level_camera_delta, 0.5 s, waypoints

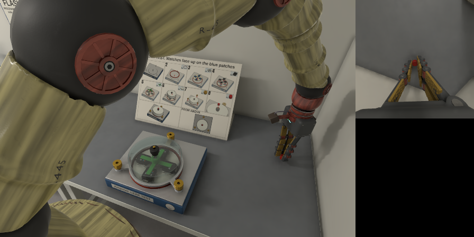R 356 573 523, -1 100 0, -10 0 99, 15. Base. Camera 1393, -2 61 79, 100 3 0

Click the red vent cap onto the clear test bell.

R500481500500500500486
